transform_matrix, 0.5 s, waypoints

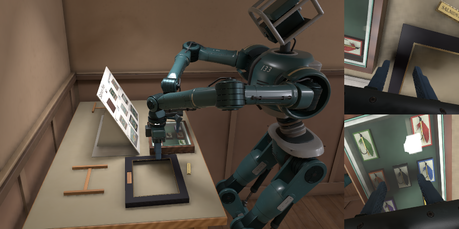R 474 -67 47, 0 0 -100, 100 -1 0, 60. L 542 115 42, 0 0 -100, -3 100 0, 46. Base. Camera 619 1137 648, -12 -91 -40, -99 12 2
right matrix: 0.008 1.000 -0.003 0.474 1.000 -0.008 0.004 -0.067 0.004 -0.003 -1.000 0.047; gripper: 0.060
left matrix: -1.000 -0.027 0.000 0.542 -0.027 1.000 -0.002 0.115 0.000 -0.002 -1.000 0.042; gripper: 0.046
base: 0.000 0.000 0.000

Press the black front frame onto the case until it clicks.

right matrix: 0.007 1.000 -0.002 0.474 1.000 -0.007 0.005 -0.067 0.005 -0.002 -1.000 0.062
